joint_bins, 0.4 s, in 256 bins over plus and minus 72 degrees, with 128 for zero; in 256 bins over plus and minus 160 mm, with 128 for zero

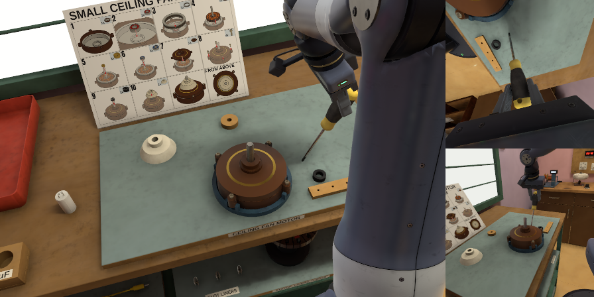R joints 28 24 91 -24 63 91, 396 -269 179, -12 -35 -93, 95 -32 0, 33. Torso joints 436. Base. Camera 22 190 674, 61 -31 -73, -53 -84 -8

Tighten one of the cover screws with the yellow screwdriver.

104 130 132 101 140 162 72 128 128 128 128
